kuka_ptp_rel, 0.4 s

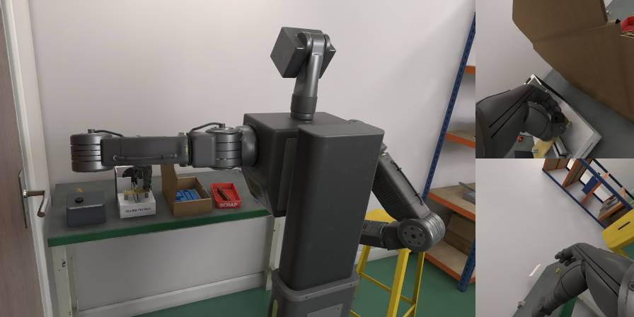R joints -56 15 -7 128 63 43 35, 289 -261 90, 96 28 5, 28 -96 4, 81, tips 13 -10 103, 18 89 104, 3 90 105, -11 90 102, -24 88 86. L joints 79 80 -97 117 57 -43 38, 481 325 103, 0 0 -100, -98 21 0, 17, tips 13 -25 104, 19 -53 105, 6 -56 105, -9 -36 47, -18 -35 43. Torso joints 719. Base. Camera -691 529 653, 85 -40 -34, -40 -91 8

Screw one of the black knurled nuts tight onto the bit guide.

L: PTP_REL {A1 0.72, A2 0.09, A3 -0.59, A4 -4.19, A5 15.91, A6 4.70, A7 -25.27}
L: GRIP(2.1)
L: SET_thumb({thumb_x -0.4, thumb_y -2.5, thumb_z -1.0})
L: SET_index({index_x 0.1, index_y 1.1, index_z -0.7})
L: SET_middle({middle_x -0.7, middle_y 1.1, middle_z -0.3})
